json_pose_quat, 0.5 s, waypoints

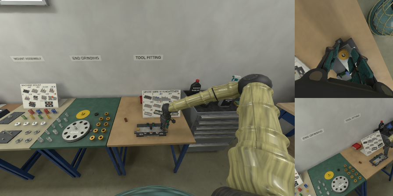R 642 -345 952, 1 0 -100, -42 91 0, 37. Base. Head -17 36. Camera 134 -27 1699, 78 -24 -58, -29 -96 0
{"arm": {"position": [0.642, -0.345, 0.952], "rotation": [0.004, -0.213, 0.977, -0.001], "gripper": 0.037}, "base": [0.000, 0.000, 0.000], "head": [-0.299, 0.621]}

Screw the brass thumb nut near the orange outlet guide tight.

{"arm": {"position": [0.643, -0.345, 0.951], "rotation": [0.003, 0.224, 0.975, -0.001], "gripper": 0.022}, "base": [-0.001, 0.000, 0.000], "head": [-0.296, 0.621]}
